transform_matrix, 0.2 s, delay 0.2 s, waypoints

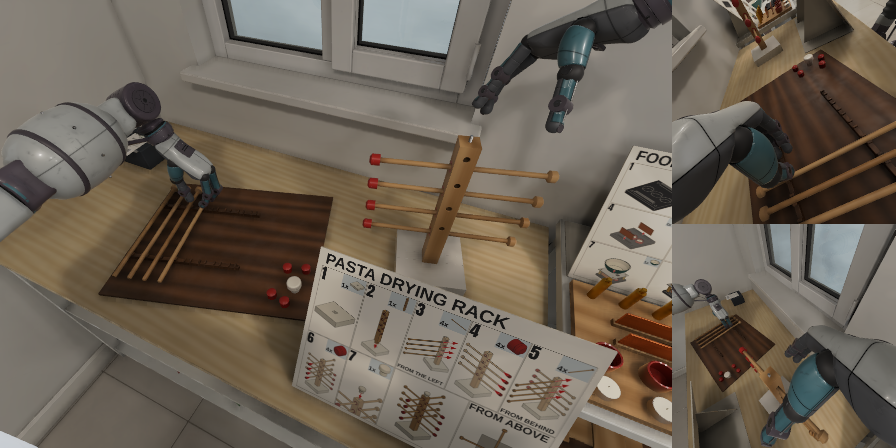R 727 -111 426, -49 28 -82, 77 59 -26, 119, tips 21 -14 152, 30 130 153, 6 130 154. L 689 555 92, -6 17 -98, -18 97 18, 17, tips 21 -39 154, 33 -77 154, 9 -77 154. Base. Head 17 48. Camera 189 23 685, 64 19 -74, 29 -96 0
right matrix: -0.409 0.768 -0.493 0.727 0.760 0.585 0.282 -0.111 0.505 -0.259 -0.823 0.426; gripper: 0.119; thumb: 0.021 -0.014 0.152; index: 0.030 0.130 0.153; middle: 0.006 0.130 0.154
left matrix: -0.981 -0.183 -0.058 0.689 -0.191 0.967 0.168 0.555 0.026 0.176 -0.984 0.092; gripper: 0.017; thumb: 0.021 -0.039 0.154; index: 0.033 -0.077 0.154; middle: 0.009 -0.077 0.154
base: 0.000 0.000 0.000
head: 0.291 0.835

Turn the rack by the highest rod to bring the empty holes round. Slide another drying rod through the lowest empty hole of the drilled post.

right matrix: -0.789 0.456 -0.412 0.721 0.494 0.870 0.017 -0.096 0.366 -0.190 -0.911 0.426; index: 0.030 0.130 0.154; middle: 0.006 0.129 0.155
left matrix: -0.988 -0.150 -0.023 0.689 -0.152 0.969 0.193 0.562 -0.007 0.194 -0.981 0.075; gripper: 0.016; index: 0.034 -0.077 0.154; middle: 0.009 -0.075 0.154
head: 0.285 0.835
